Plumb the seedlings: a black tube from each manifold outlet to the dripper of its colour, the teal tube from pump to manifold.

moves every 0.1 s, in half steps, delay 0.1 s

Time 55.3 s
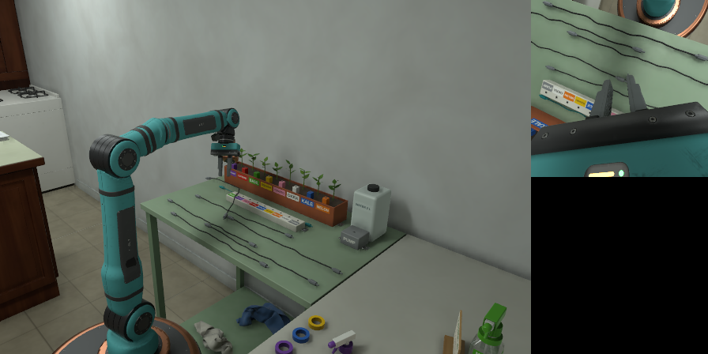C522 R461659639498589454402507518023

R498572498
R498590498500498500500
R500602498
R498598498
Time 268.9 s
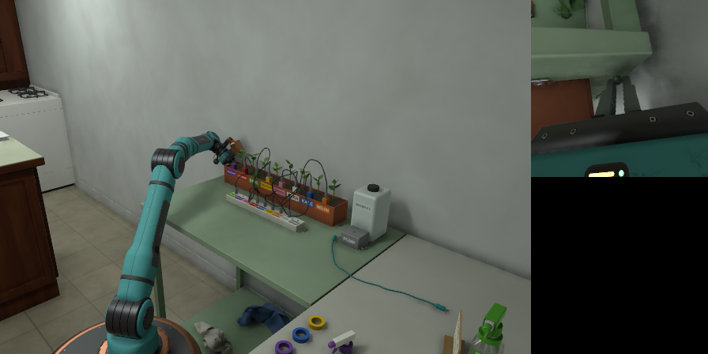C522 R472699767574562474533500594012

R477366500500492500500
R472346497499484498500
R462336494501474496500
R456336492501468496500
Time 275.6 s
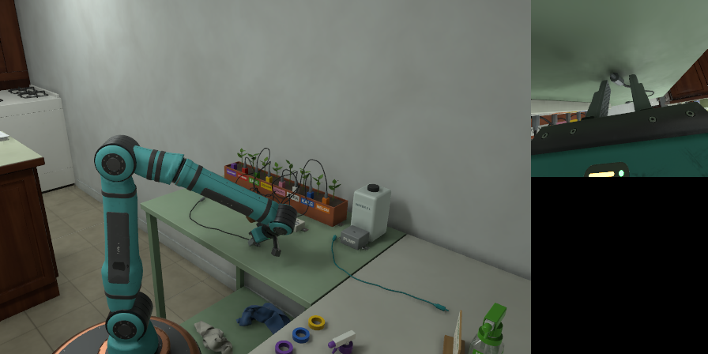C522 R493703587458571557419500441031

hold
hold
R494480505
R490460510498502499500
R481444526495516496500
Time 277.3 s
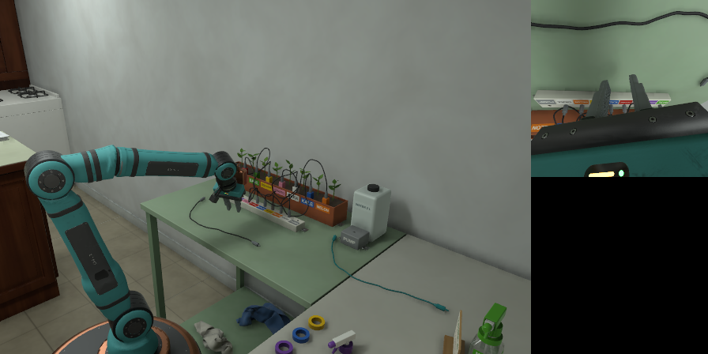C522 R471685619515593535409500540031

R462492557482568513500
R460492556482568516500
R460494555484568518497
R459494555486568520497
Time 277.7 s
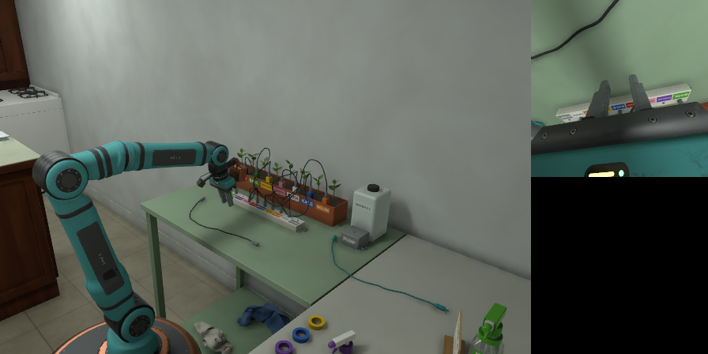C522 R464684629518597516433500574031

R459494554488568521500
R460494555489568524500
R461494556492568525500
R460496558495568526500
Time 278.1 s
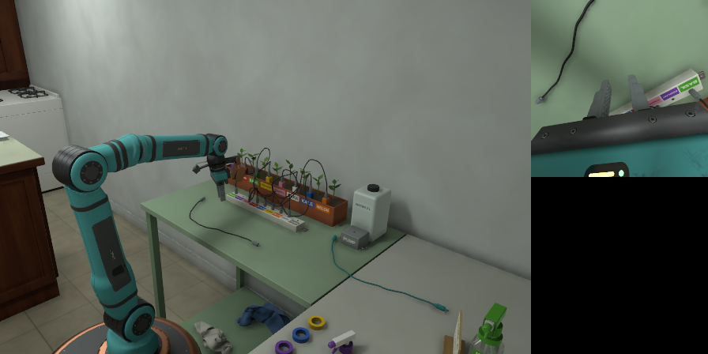C522 R457683640508600502470500596028

R459496556498568526500
R460496557500566526500
R458496557503566526500
R458494557508566525500
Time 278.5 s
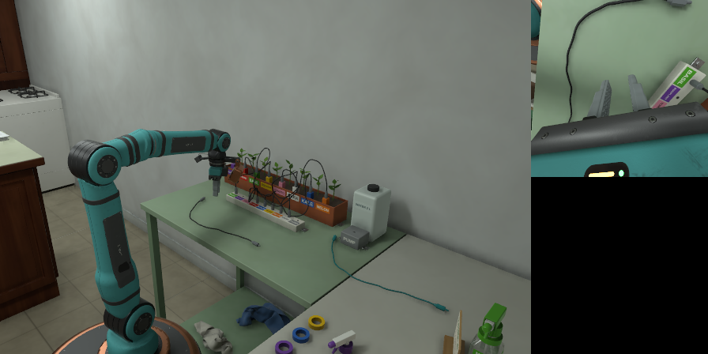C522 R450682650492600501513500599028

R458494559509568525500
R457494561511568524500
R457494563513568521500
R453494565517566518500
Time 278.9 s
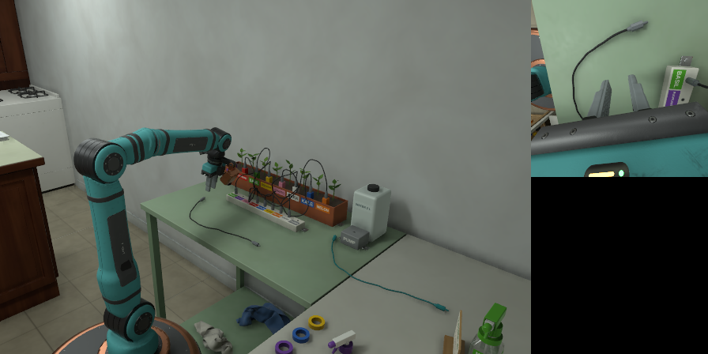C522 R443682662480597512553500585028

R452492568518566519500
R450494570520566517500
R450494574522566515500
R452494571522560511500
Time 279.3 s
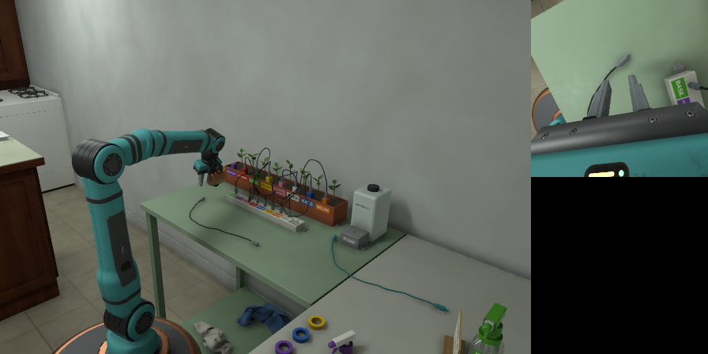C522 R434681674479593531583500556028

R457492565519550507500
R464494552515538505500
R472494539512526502500
R483496520508514501500
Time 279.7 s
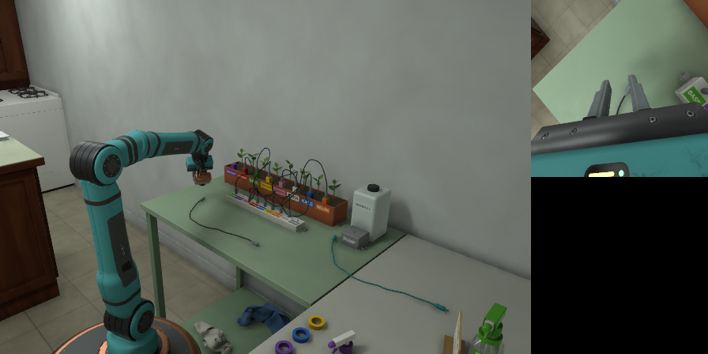C522 R426681686486588546596500528028

hold
hold
R500498498500500500500
hold
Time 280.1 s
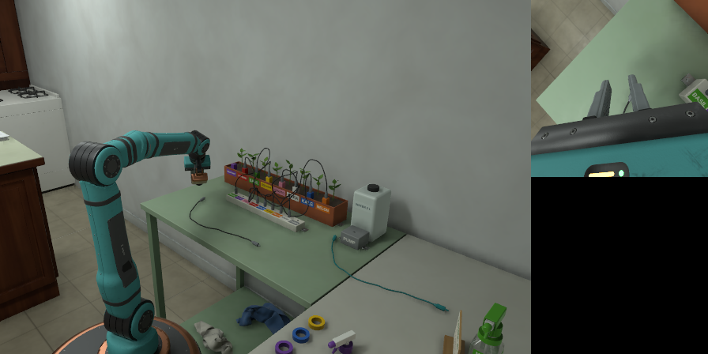C522 R425680688488586549597500524028

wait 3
R499496496
hold
R501498496
R501498496
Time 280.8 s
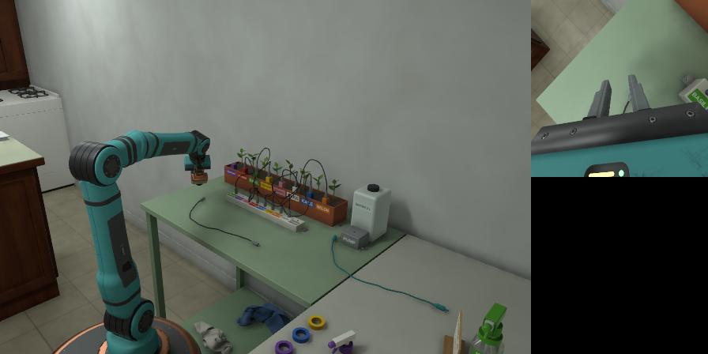C522 R425680688488587549597500524028

hold
hold
hold
R499496498500488500500
R499492498500476500500
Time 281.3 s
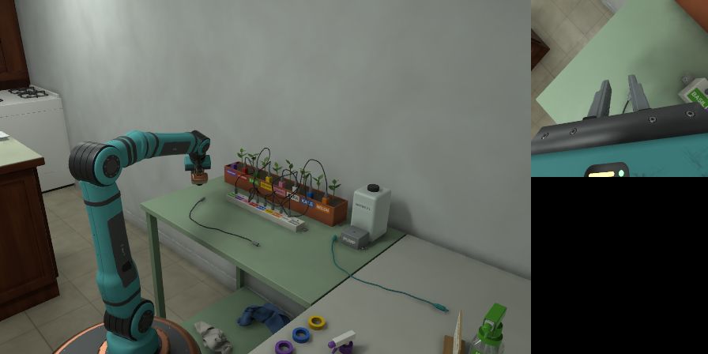C522 R425680687488587549597500524028

R501490498500458500500
R501488498500446500500
R501488498500436500500
R499488497500430500500
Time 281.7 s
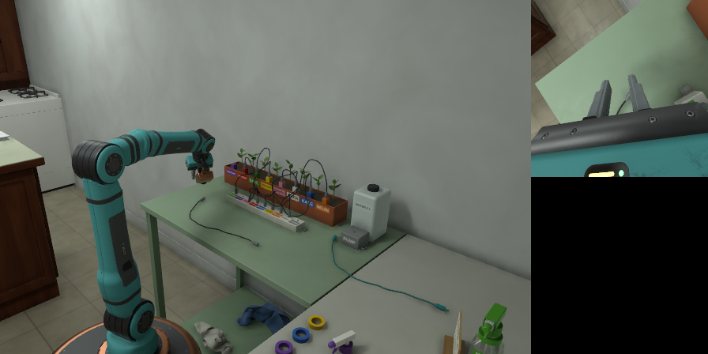C522 R426679687478587545589500545028

R500488496500428500500
R502490494500428500500
R503494492500428503500
R504498489500428503500
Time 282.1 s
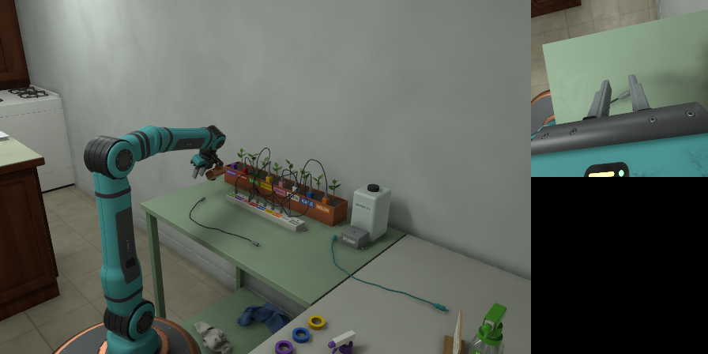C522 R426677687461587531561500579028

R504502491500426500500
R503502492500426500500
R504504492500426500500
R505504493500428500500
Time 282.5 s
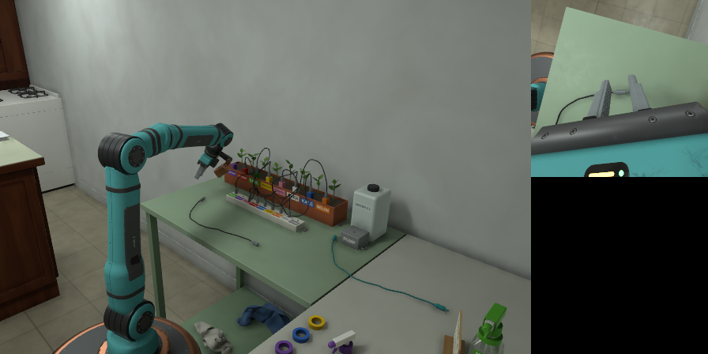C522 R426678686451587510519500598028

R504504494500428500500
R502502492500428500500
R503504492500426500500
R504504493500426500500
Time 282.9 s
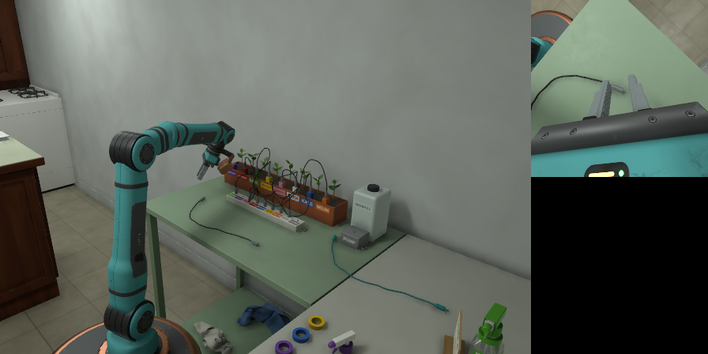C522 R427679685452587487474500596028

R502504494500428500500
R501504494500428500500
R502504494500428500500
R504504493499428501500
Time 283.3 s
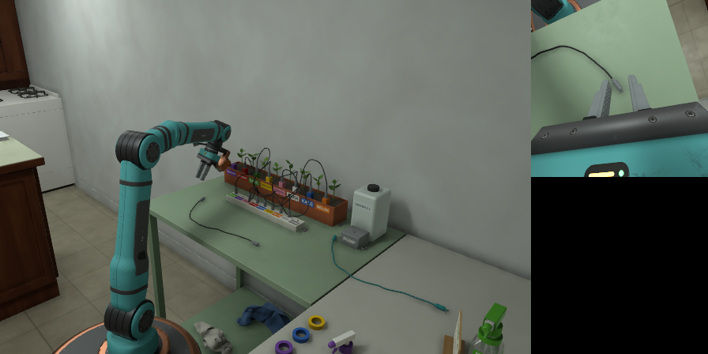C522 R428680684463587467433500575028

R503502495500428500500
R503504493500428500500
R502504495500426500500
R502504495500426500500
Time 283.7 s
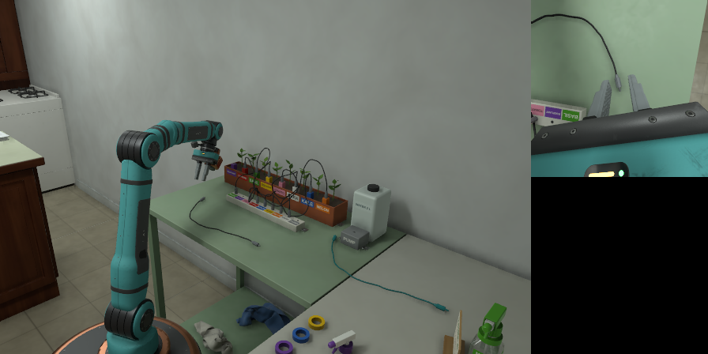C522 R429681684481587454407500537028

R503504495500426500500
R503504495500428500500
R504504494500428498500
R503504494500428498500
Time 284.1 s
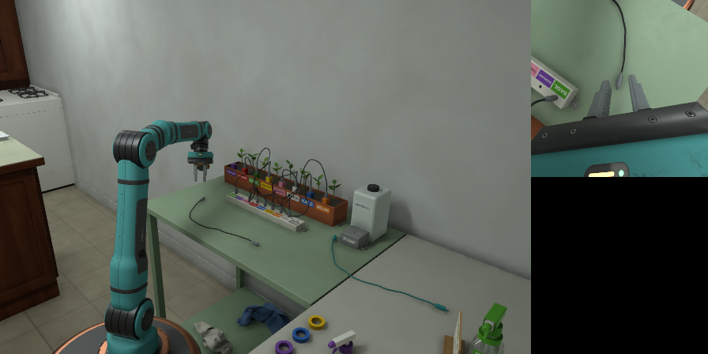C522 R429683683504587450400499491028

R501504494500428500500
R501504496500428500500
R503504497502428501500
R500504496502426501500
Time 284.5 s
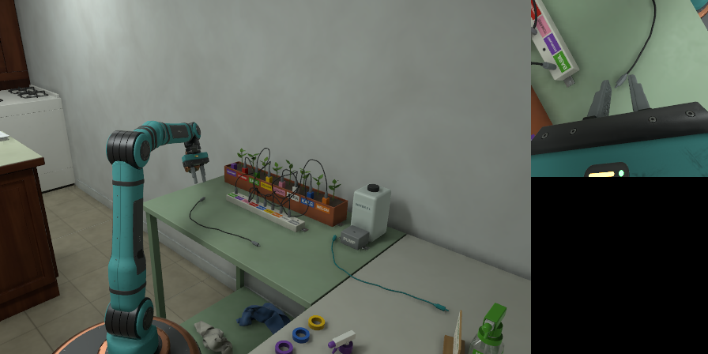C522 R430684683526586457415500448028

R501504496502426501500
R501506496500428500500
R502506496502428499500
R502506496502428499500
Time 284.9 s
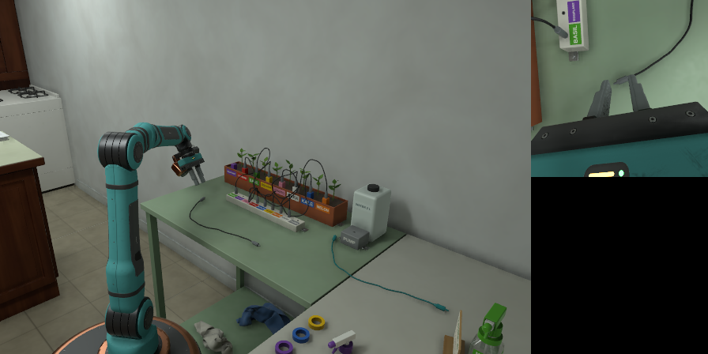C522 R430685682542587473447499415028

R501504497502426499500
R501504497500428500500
R501506496500428502500
R502506496500428502500
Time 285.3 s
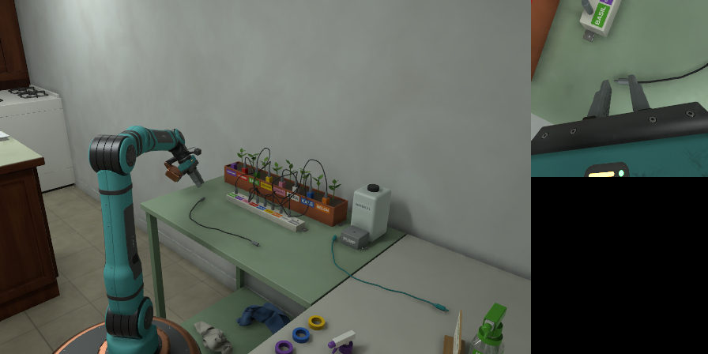C522 R430687682550586495491500400028

R500506496502426500500
R501506496502426500500
R501506496502428500500
R501506496500428500500
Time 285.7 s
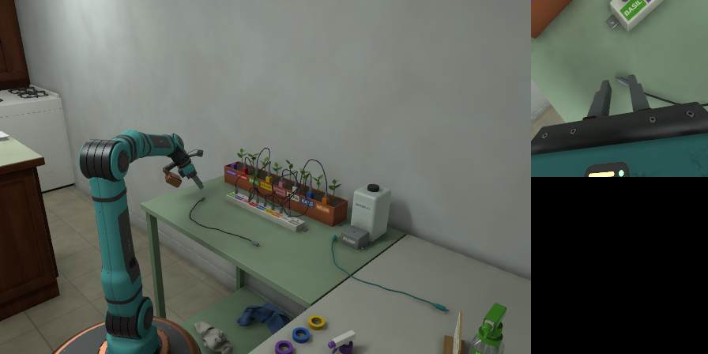C522 R431688682547587518536500407028

R499508497500428500500
R499510497500428500500
R501524496500440500500
R503538494501454499500
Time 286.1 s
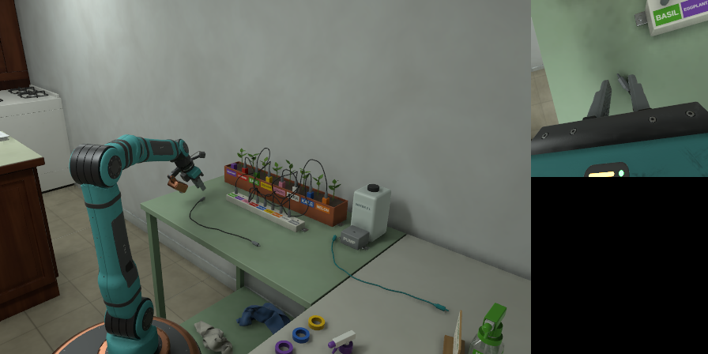C522 R431690682534587536573500432028

R501552494500474500500
R501556494500488500500
R499548498
R499534498
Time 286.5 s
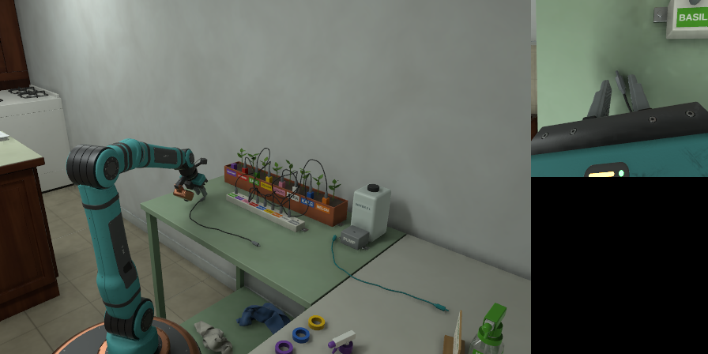C522 R431699681525587543586500449028

R499516498
hold
R501502497
R499500498500500500472
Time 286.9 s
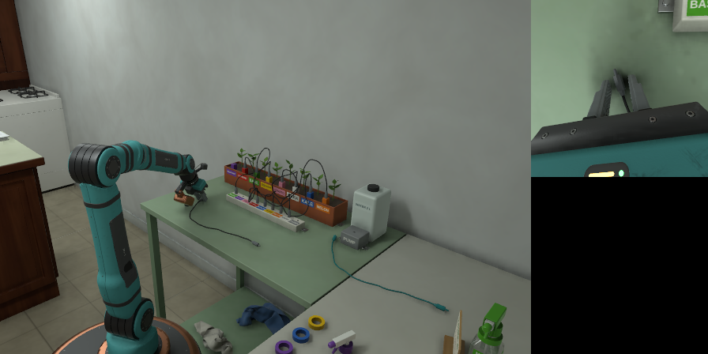C522 R431704681525587543586500449028

hold
hold
hold
hold
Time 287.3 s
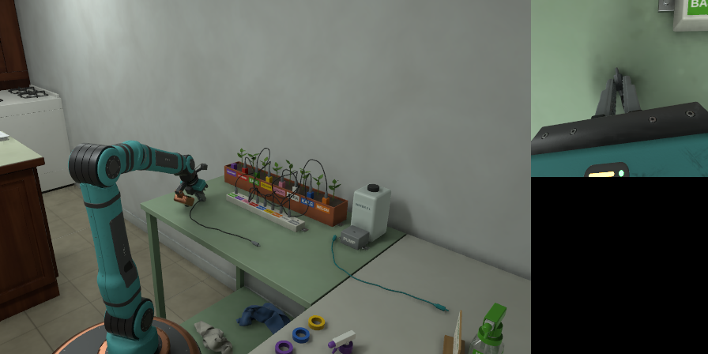C522 R431704681525587543586500449012

hold
R502486496500502500500
R506474494497508502500
R511464491492520507500
R515464491486532511500
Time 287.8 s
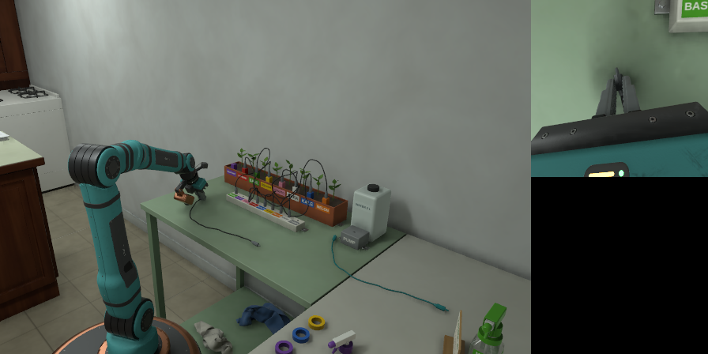C522 R432702681526587541585500447011

R523466487479546516500
R528468487477556519500
R532472485478560524500
R532476484479562527500
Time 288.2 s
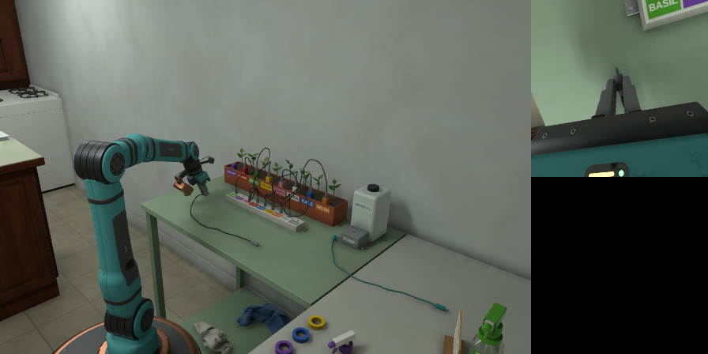C522 R436696679526594523566500425012

R532480482482562529500
R530482483485562531500
R529484483489560530500
R530486484491560533500
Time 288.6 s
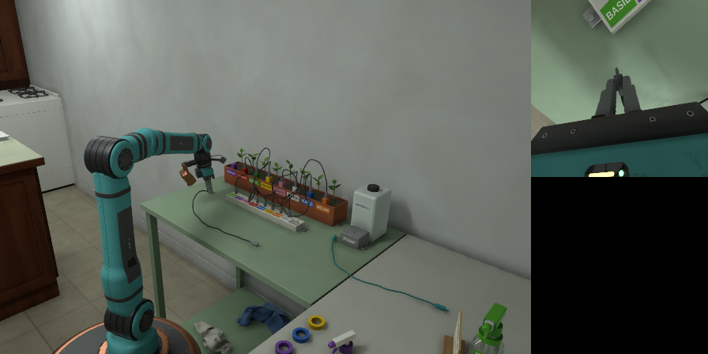C522 R442693676512599504532500405012

R529486485495560534500
R529488485498562534500
R527488484503562532500
R528490484504560532500
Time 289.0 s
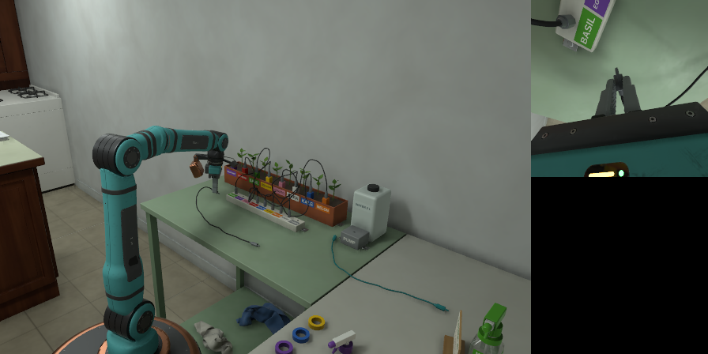C522 R447691674492600500494500400012

R528488485508560533500
R528490486511560532500
R529490485516562531500
R529490486518560527500
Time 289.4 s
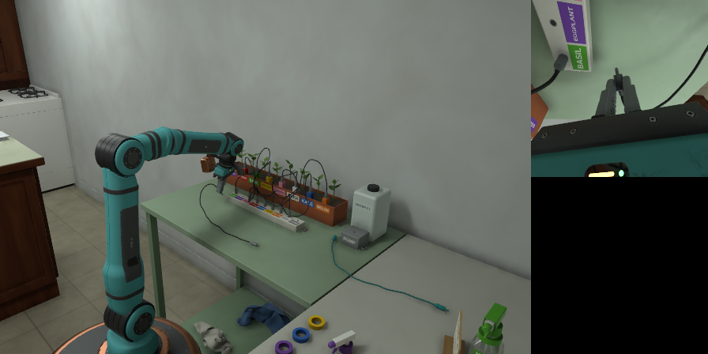C522 R452689672473596512456500410012

R529490486521560525500
R528490488523560523500
R528490487526562522500
R531490486528562520500
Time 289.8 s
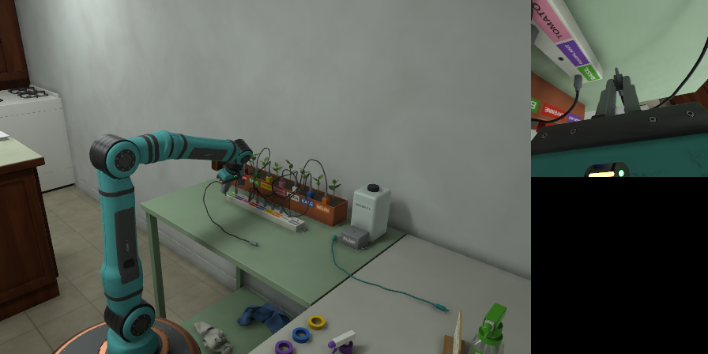C522 R458688669467587536426500433012

R533492488530562517500
R534492489530560513500
R535494489531560510500
R538494492532560507500
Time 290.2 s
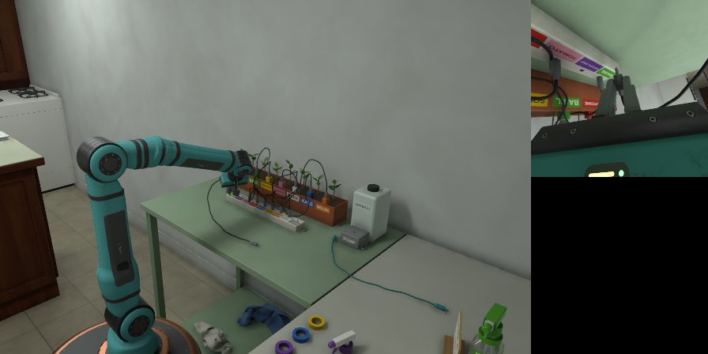C522 R464687668478575562406500466012

R542496494534562504500
R541498498535560501500
R540502504530556499500
R534506510526548496500
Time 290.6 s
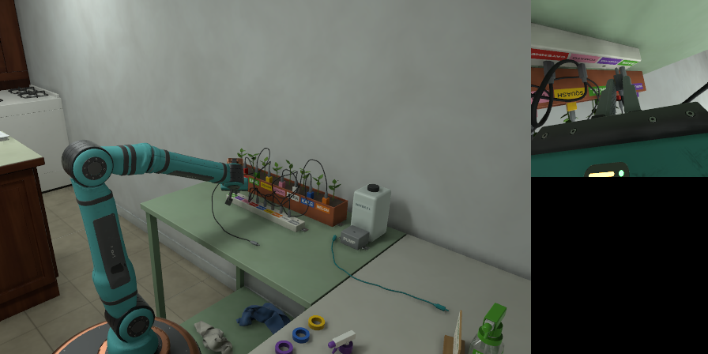C522 R472686667503559581400500504012

R525510518518534497500
R515512520510520497500
R507508515504508497500
R502502508
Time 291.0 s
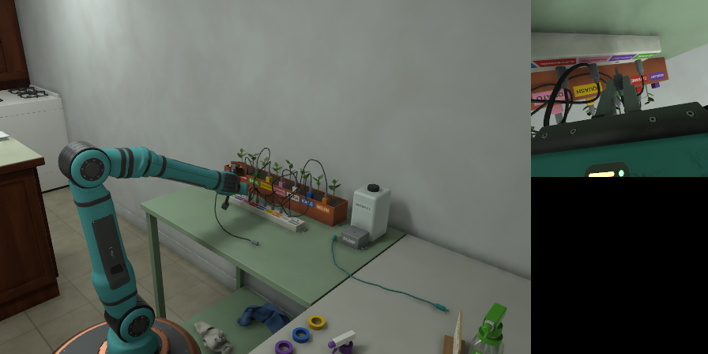C522 R476688670520550584403500524012

hold
hold
hold
hold
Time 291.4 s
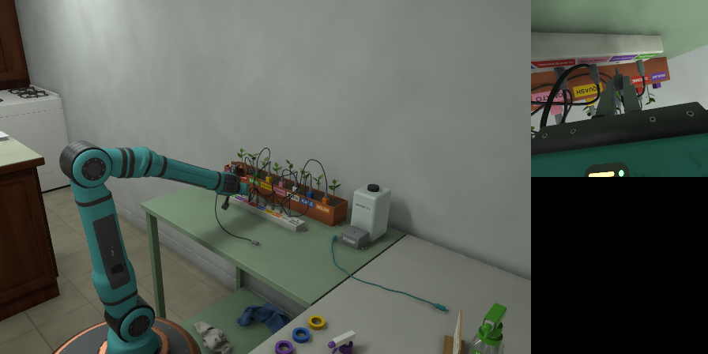C522 R477688671521550584403500524012

hold
hold
hold
R501506512502502500500
R502512524504502499500
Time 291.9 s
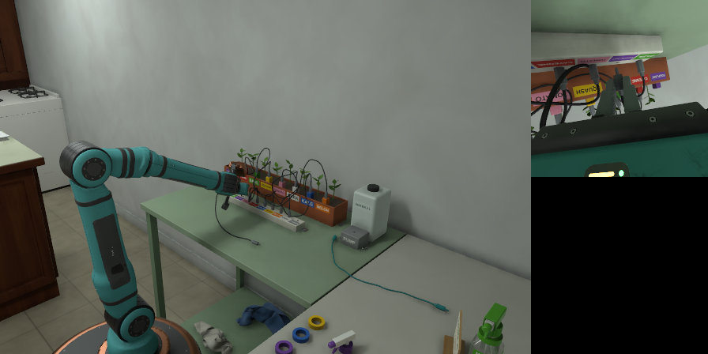C522 R477688671521550584403500524012

R504514534504500499500
R506508532
R503504522
R501500512
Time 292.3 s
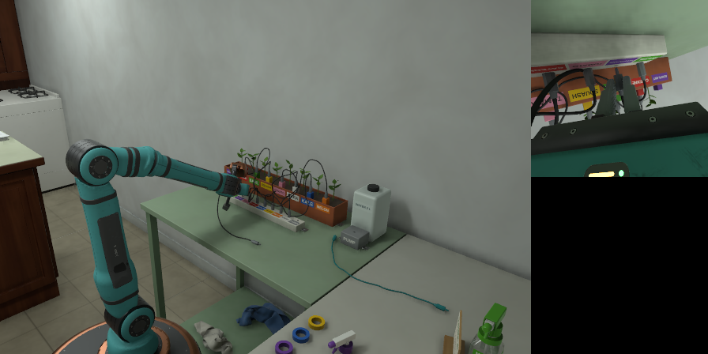C522 R477691676521549585403500524012

R499502502
R500506500
R500512498
R500514498
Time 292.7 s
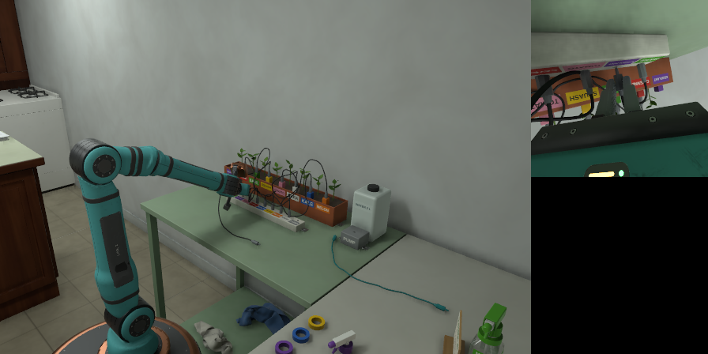C522 R478692677521548585403500524012

R498518500
R499524502496500501500
R499528502
R499532504495500503500
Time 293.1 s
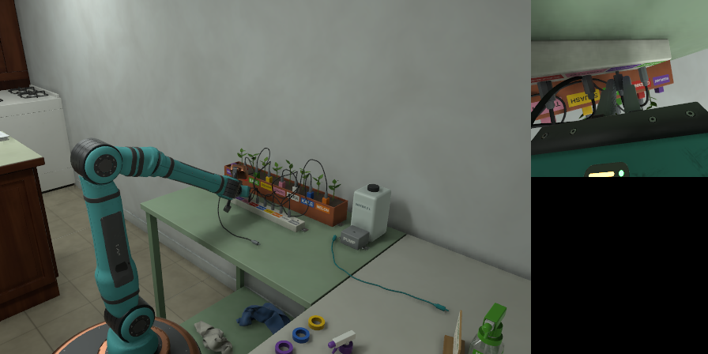C522 R478693677522547585403501524012

R499532504
R499530504493500504500
hold
hold
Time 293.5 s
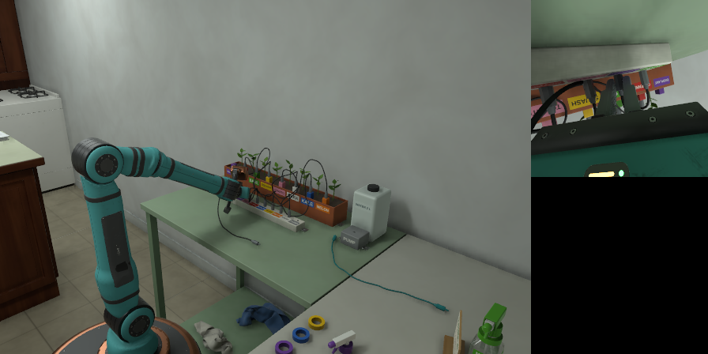C522 R478695677521547585403500524012

hold
R498508500496500501500
R498498500498500500500
R498494499
R498494499500500500500
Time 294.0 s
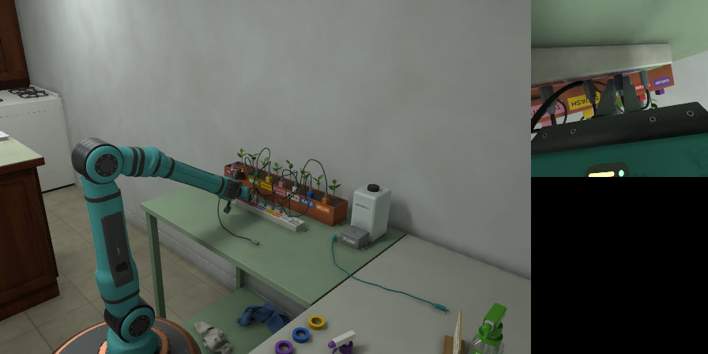C522 R478695677521548585403500524012

hold
hold
hold
R498496499502500500512
R497494497
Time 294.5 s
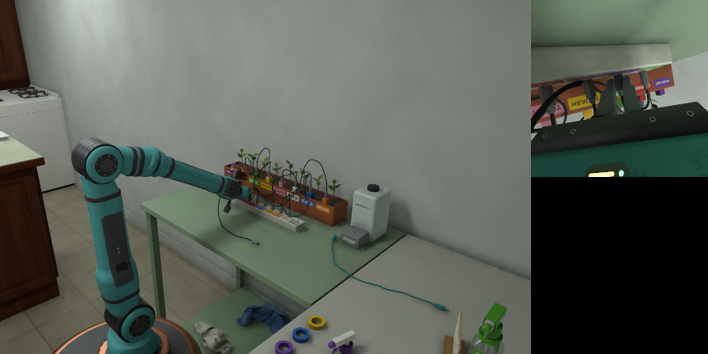C522 R478695677521549585403500525012

R495490487
R491480473500498500500
R486466452494496501500
R485456432486494503500
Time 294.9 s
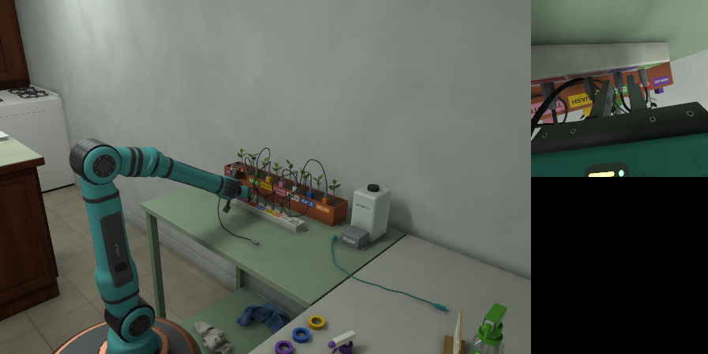C522 R477693676521548585403500524024

R495458411474488504500
R509470395463482507500
R523482387453478508500
R527488386446478507500
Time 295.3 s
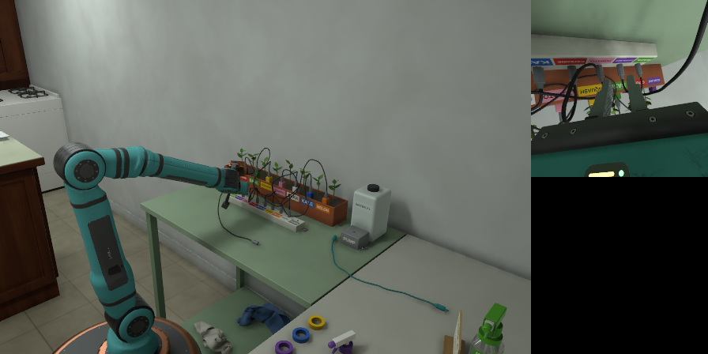C522 R476686661514559579402501517024

R527490387444476506500
R525492391442476504500
R527492394442474500500
R525492397440474498500
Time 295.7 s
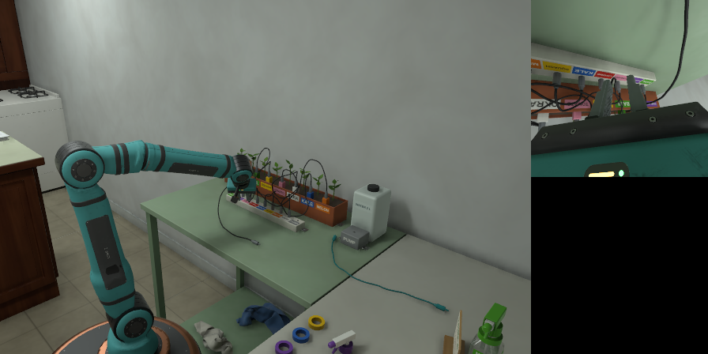C522 R481685641502582556400500503024

R525490400440474495500
R526490399440474495500
R526490400442474493500
R526492399443474490503
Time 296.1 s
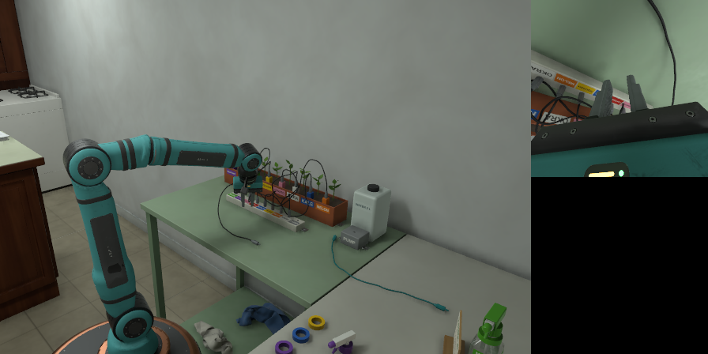C522 R486683623498597523401501487024

R526492397443474488500
R529492396444474486500
R530490392445474482500
R529492390448476480500
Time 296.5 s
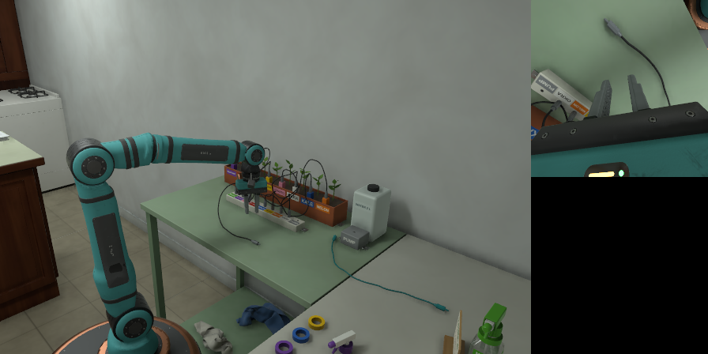C522 R491682604504599489404500471027

R526492395455478482500
R524492406463482485500
R521492426472486488500
R513496447480490491500
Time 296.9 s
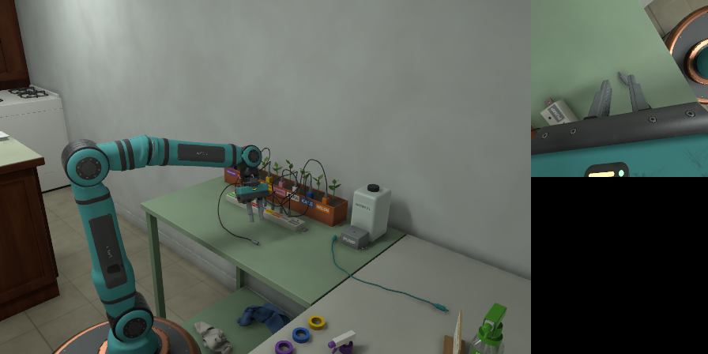C522 R496681585517591463409500458027

R508498470
hold
hold
hold
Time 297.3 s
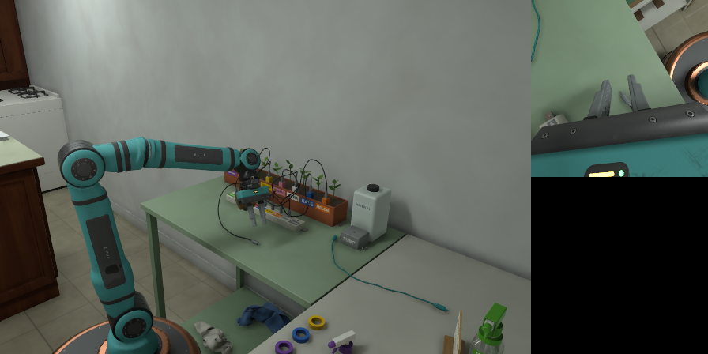C522 R498680578523587456411500454027

hold
R498498499
R496504503500496500500
R492518512500488500500
R489536521500476500500
R486552531500464500500
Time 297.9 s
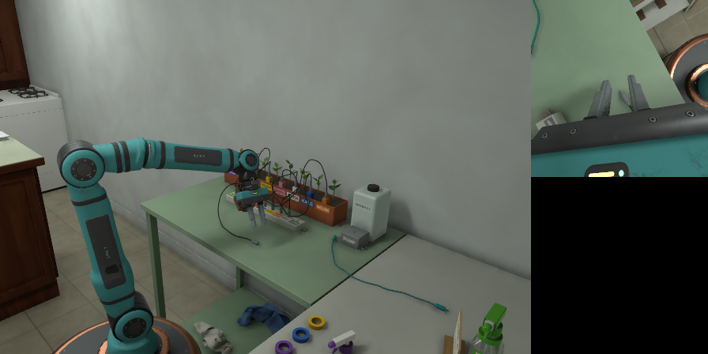C522 R497682579524587457413500451027

R485562533500454500500
R483566532500452500500
R486564527501458498500
R489558520501472499500
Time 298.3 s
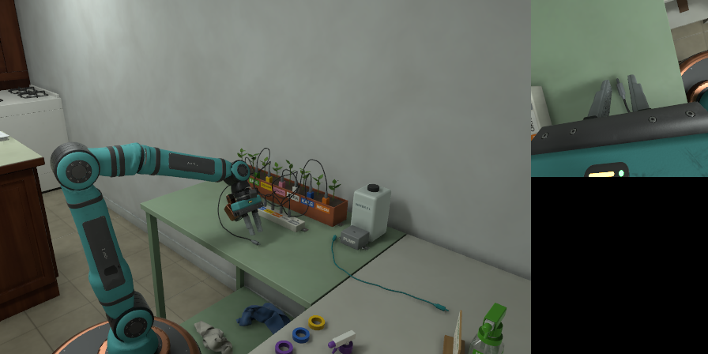C522 R495694585535586464430499429027

R493548512501484499500
R497536505
R498524501
R499512498
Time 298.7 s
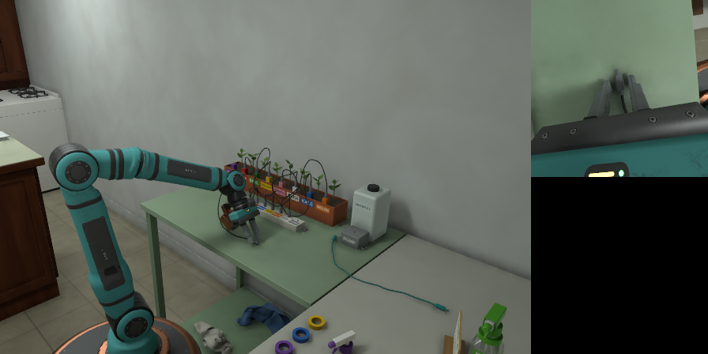C522 R494703587539586468437500422027

R499504498
hold
R499498498500500500473
hold
